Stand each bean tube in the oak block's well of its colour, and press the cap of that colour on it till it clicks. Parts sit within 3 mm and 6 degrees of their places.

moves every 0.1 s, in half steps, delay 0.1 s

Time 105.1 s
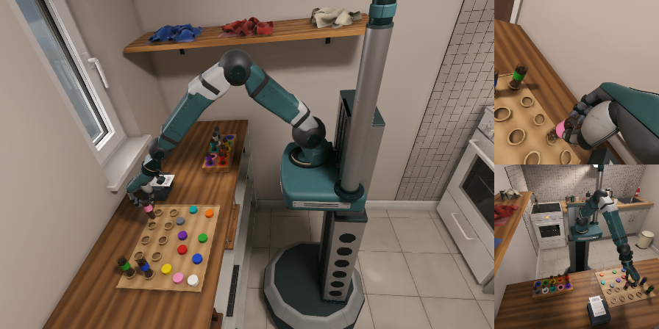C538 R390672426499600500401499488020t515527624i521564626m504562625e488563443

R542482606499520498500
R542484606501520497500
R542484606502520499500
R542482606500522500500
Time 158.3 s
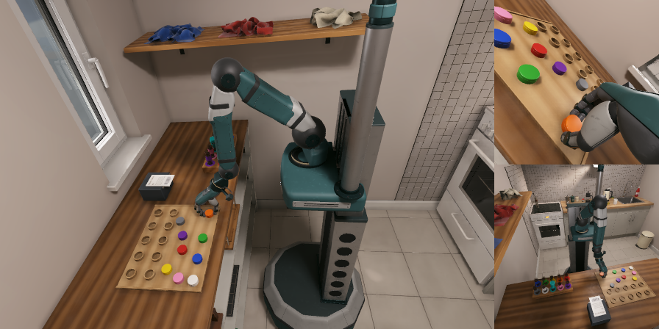C538 R437712437500600500400500493029t515523624i521567625m504567625e477572444

R504458516500504500500
R507448538500510500500
R508446564500518500500
R512452584500524500500
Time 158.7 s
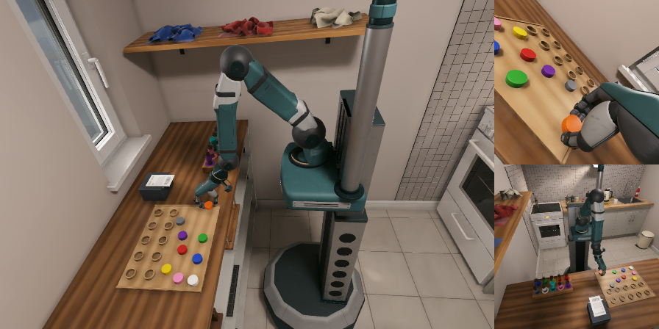C538 R438703443499600500400499498029t515523624i521567625m504567625e485565446

R513460596500526500500
R513464603500528500500
R514468604500530500500
R514470606502528499500
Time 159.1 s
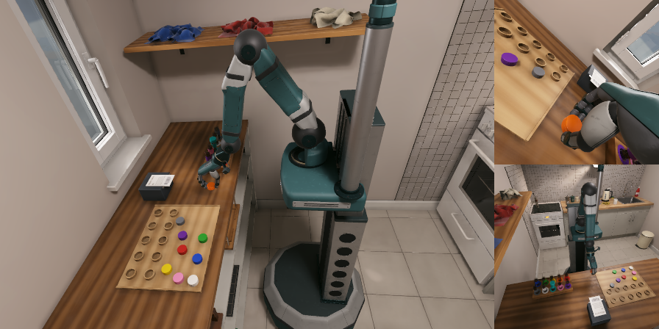C538 R441693465499600500402499522029t515523624i521567625m504567625e498557457

R514470606501528497500
R514468606502528499500
R514468606502528499500
R517470607502528499500
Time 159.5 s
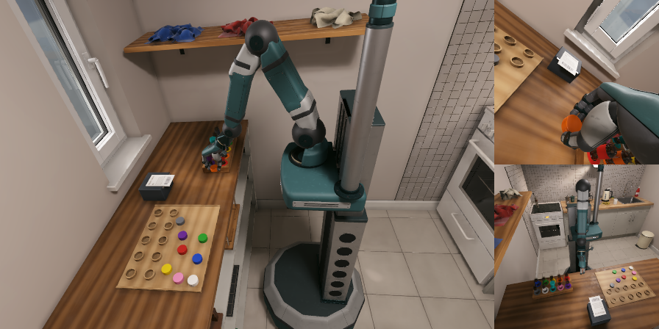C538 R443687484500600500408500539029t515523624i521567625m504567625e504554462

R515470608502526499500
R517470607502524499500
R517472607502524499500
R515478608500524500500
